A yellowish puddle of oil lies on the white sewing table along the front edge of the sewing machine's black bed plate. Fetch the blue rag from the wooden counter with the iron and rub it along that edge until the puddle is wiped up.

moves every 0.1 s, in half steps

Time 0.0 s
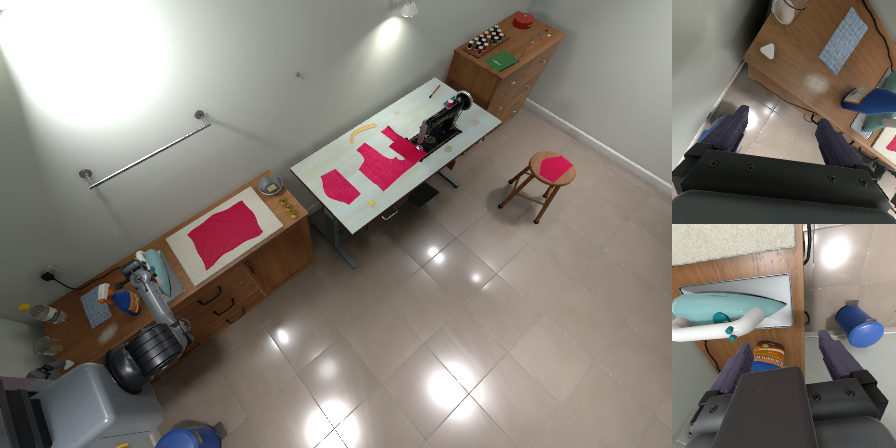C562 R282856364485599500567510427094e351797297 L212849270487593534544474586094e252796178

hold
B500495500
B500483500
B500467499
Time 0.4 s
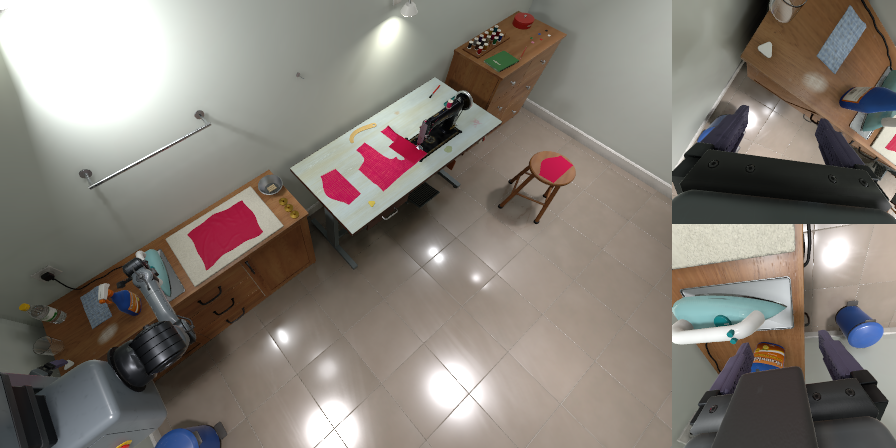C562 R285856366485599500567510427094e353797299 L214849273487593534544475586094e254796180

B499454499
B499447499
B500447499
B500453499
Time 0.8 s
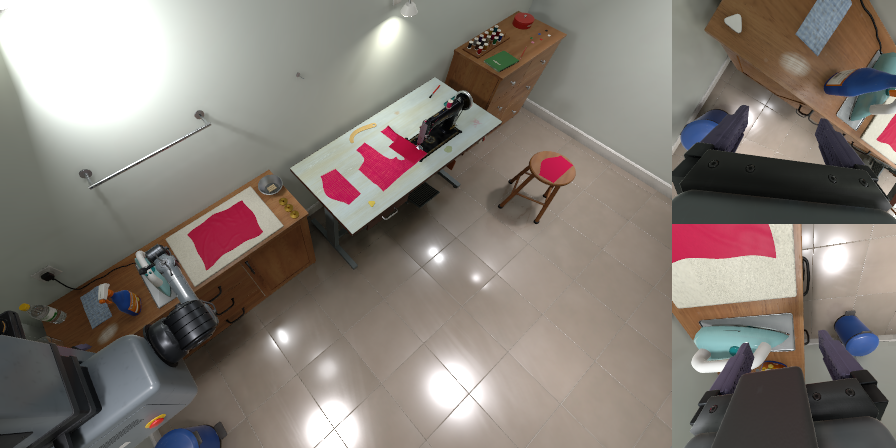C562 R302856379486599500567510427094e371797312 L231849286488593534545474586094e271796194

B500464499
B500480499
hold
hold
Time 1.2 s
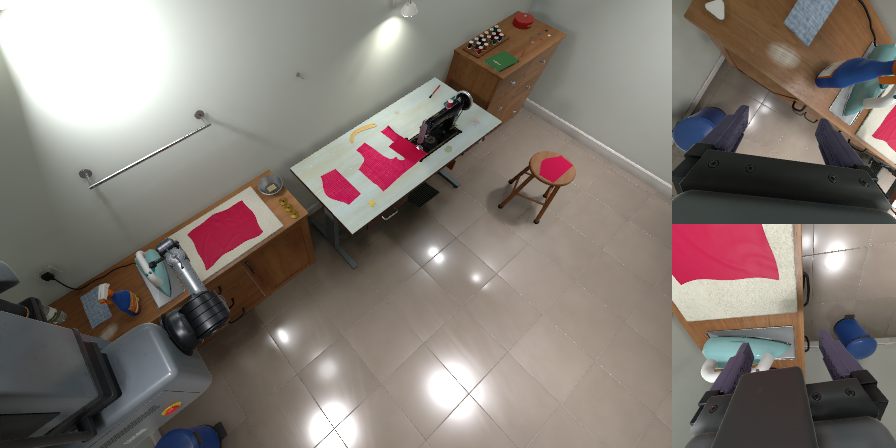C562 R310855386485599500567510427094e379797319 L239849293487593534545474586094e279796201

hold
hold
hold
hold
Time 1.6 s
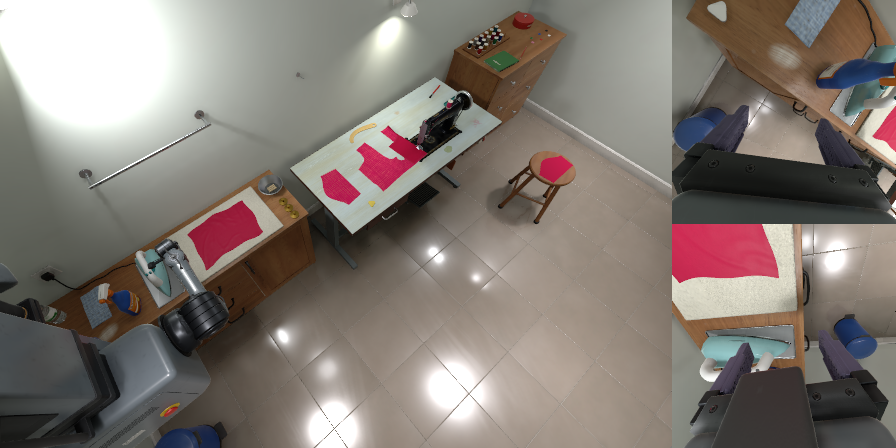C562 R310856385485599500567510426094e379797318 L239849293488593534545474586094e278796201

R516476497505500503500 L480486523500504506462
R533450493511502507500 L458474546500510513500
R545436491514502507500 L446464562502512514500
R551428488516502507500 L441462566502514517500e459488554
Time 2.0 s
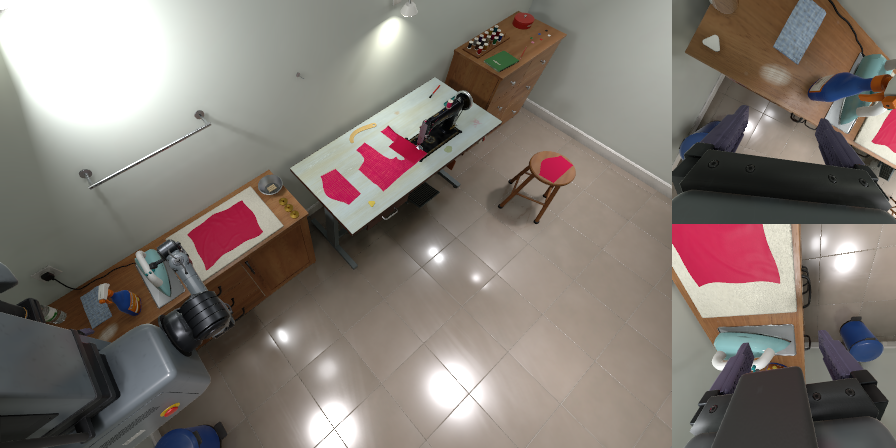C562 R317844384481598509566519427094e385801312 L230843303482592536553478582094e272794207

R553422488518502508500 L438458569502514517500e460486555
R553422488518502508500 L441458569502514517500e458480552
R553424488516504507500 L436458570501514520500e455476549
R555424490515504508500 L436458570501514520500e457472548
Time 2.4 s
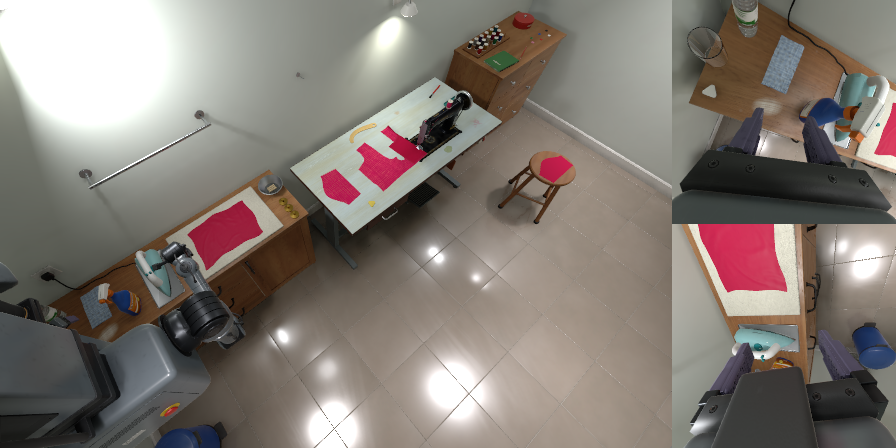C562 R329827381475594523562533429094e395804303 L216834319474588539564486575056e262790220

R555422490516502510500 L439458571502514517500e459470548
R553422488518502508500 L438458569503514519500e462466548
R553424488516502507500 L438458569503514519500e464464547
R552424490516502507500 L441458569502514517500e465462548
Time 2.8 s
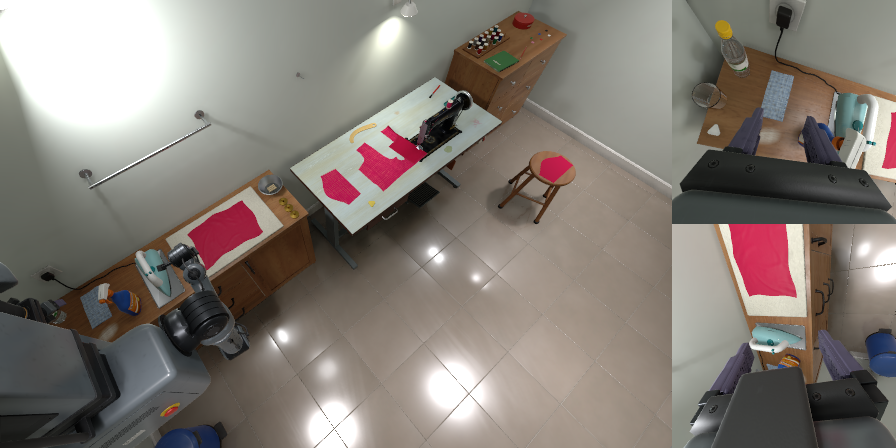C562 R341810379469589535559546434094e401804294 L202825334467584543573495568056e254782231

R542434490514502507500 L449464560500512516500e471464543
R533450493511502507500 L460472545500510513500e480472533
R520474496 L478486524501506507500
L494496508
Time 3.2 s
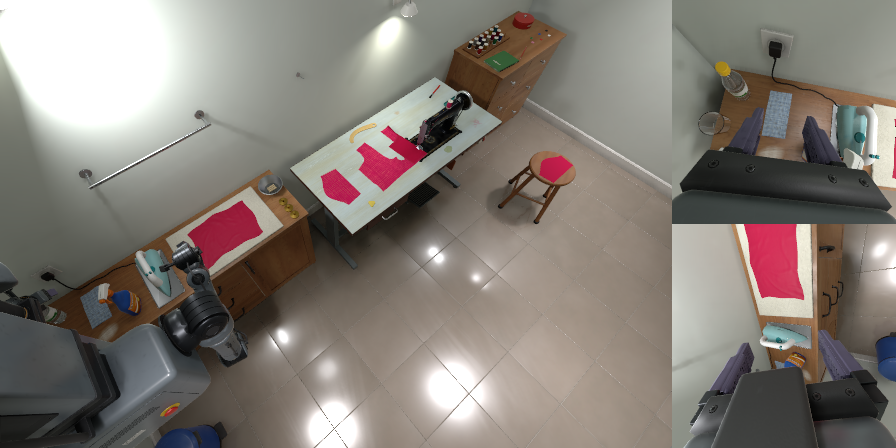C562 R347801378466585541556553436094e401804288 L195820342463581545578500563056e249776239

R501500502502500499500
R500500500
hold
hold
hold
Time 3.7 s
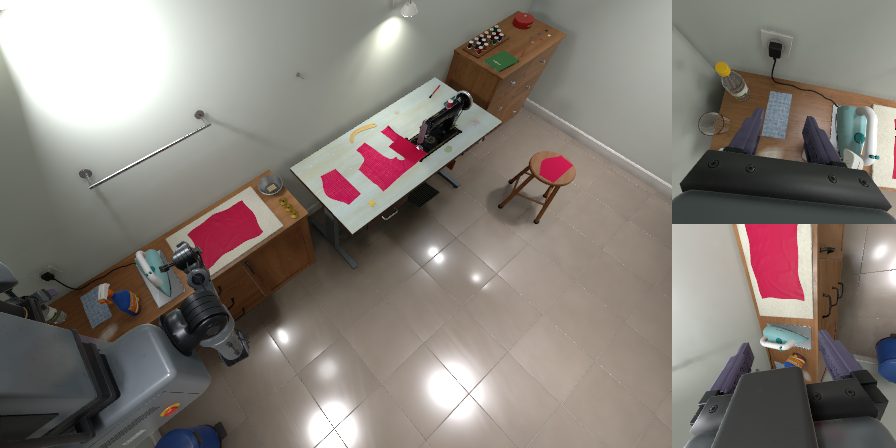C562 R347801378467585542556553437094e402804288 L195820342463581545578500563056e249776238

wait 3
R499504498 L500502500
R499510498e499508498 L500508500e500510497
R500518500e496520501 L500520500e500520497
R500528500e496530501 L500530500e499530498
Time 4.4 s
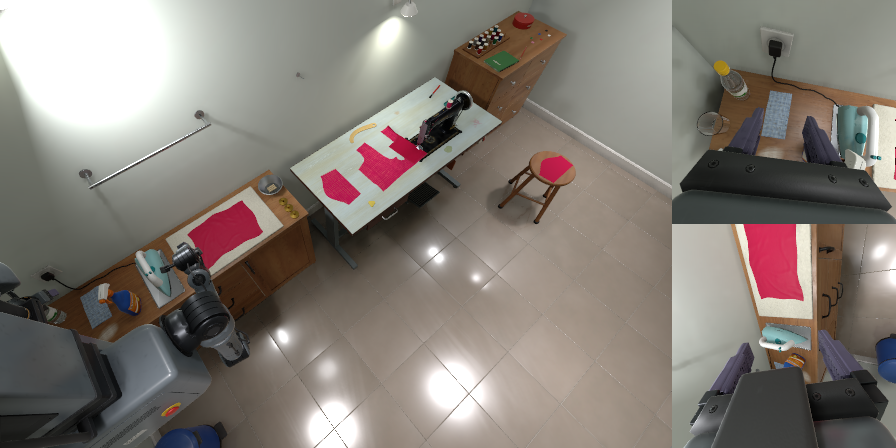C562 R347803378467585542556553436094e402806288 L195822342463581545578500563056e249778238

R500536500e498538501 L500536500e499538498
R500544500e502542499 L500544500e500544497
R500552500e505542496 L500552500e502544496
R500550500e505540496 L501550502e500542497
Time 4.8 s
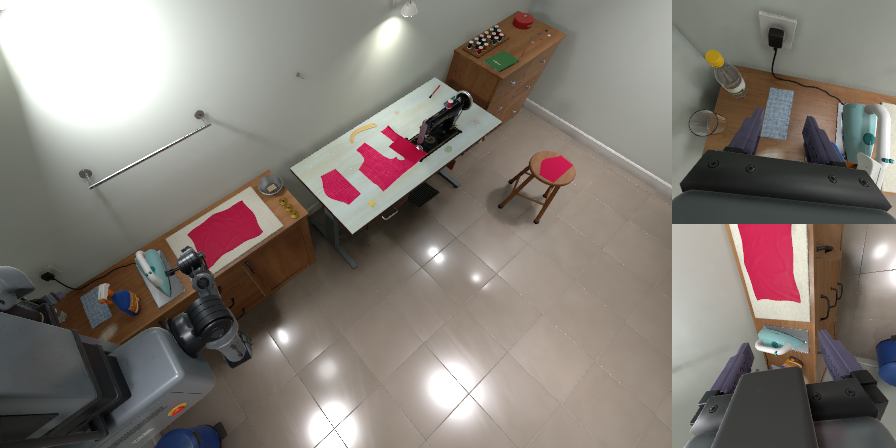C562 R347811378467585542556553436094e402815288 L195831342463581545578500563056e249787238

R500544500e502540499 L500544500e500542497
R500540500e500540500 L500540500e500542497
R500540500e500540500 L500540500e500542497
R500542500e500540500 L500542500e500542497
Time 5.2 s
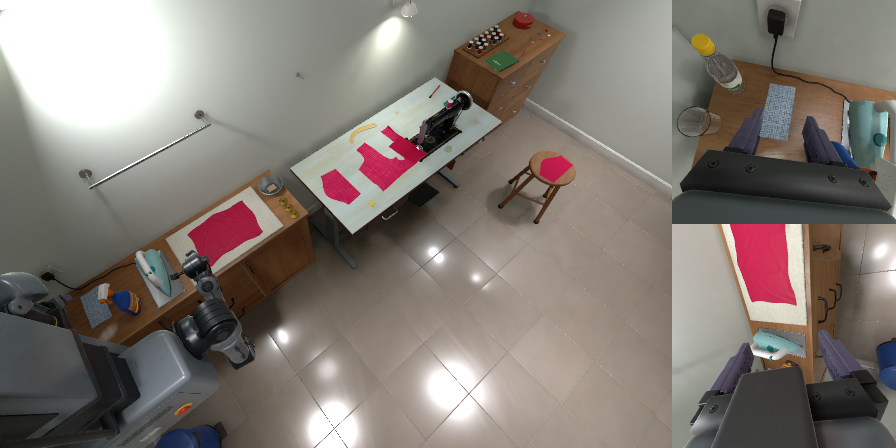C562 R347823378467585542556553437094e402824287 L195842342463581545578500563056e249796238

R500540500e498540501 L500540500e502542499
R500540500e498540501 L500540500e502542499
R500538500e498540501 L500540500e499540498
R500540500e500540500 L500540500e499540498
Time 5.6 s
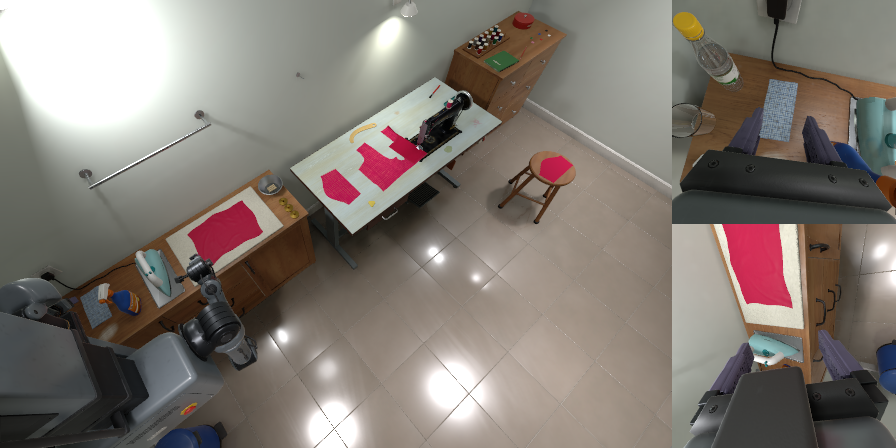C562 R347832378467585542556553436094e402833287 L195851342463581545578500563056e249805238

R500538500e498540501 L500538500e499540498
R500540500e500540500 L500540500e502542499
R500542500e500540500 L500540500e502540499
R500542500e501540502 L500542500e499540498
